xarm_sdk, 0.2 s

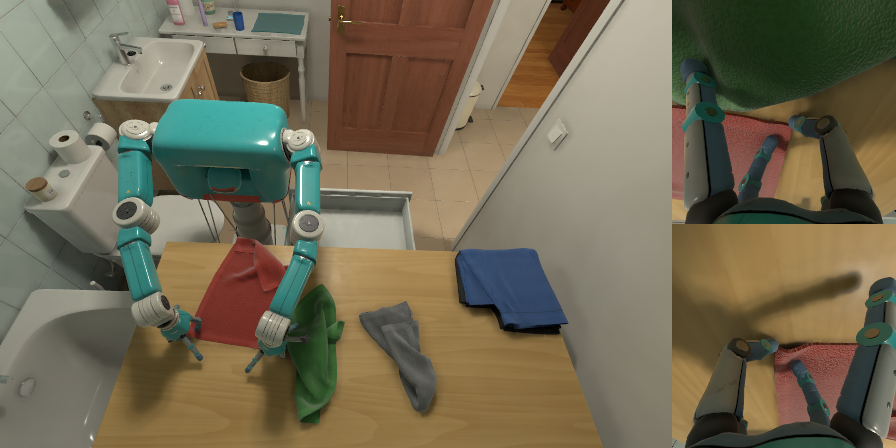R 606 -36 854, -2 11 -99, -61 79 10, 25, tips 0 -18 123, 96 0 108, 0 20 124, -92 0 112. L 638 223 854, -2 -12 -99, 67 73 -11, 22, tips 0 16 123, 92 0 112, 0 -19 124, -92 0 112. Base. Camera 883 376 1881, -57 2 -82, -3 100 4
right.set_servo_cartesian([606.0, -35.8, 854.1, 174.2, 3.2, -142.7])
right.set_gripper_position(168)
right.move_thumb(0.0, -18.1, 123.0)
right.move_index(96.0, 0.0, 108.4)
right.move_middle(0.0, 20.3, 123.9)
right.move_ring(-92.0, 0.0, 112.2)
left.set_servo_cartesian([638.2, 222.8, 854.4, -173.9, 3.7, 137.9])
left.set_gripper_position(147)
left.move_thumb(0.0, 16.2, 123.3)
left.move_index(92.0, 0.0, 112.2)
left.move_middle(0.0, -19.0, 123.8)
left.move_ring(-92.4, 0.0, 111.9)
base.move(0.0, 0.0, 0.0)

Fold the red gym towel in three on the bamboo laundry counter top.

right.set_servo_cartesian([605.0, -35.2, 850.3, 173.8, 3.0, -142.7])
right.set_gripper_position(95)
right.move_thumb(0.0, -13.1, 123.0)
right.move_index(95.9, 0.0, 108.6)
right.move_middle(0.0, 13.3, 122.9)
right.move_ring(-95.8, 0.0, 108.4)
left.set_servo_cartesian([637.4, 222.4, 850.8, -173.5, 3.6, 137.9])
left.set_gripper_position(77)
left.move_thumb(0.0, 11.2, 123.3)
left.move_index(95.4, 0.0, 109.0)
left.move_middle(0.0, -12.0, 122.8)
left.move_ring(-95.5, 0.0, 108.8)
base.move(-0.1, 0.0, 0.0)
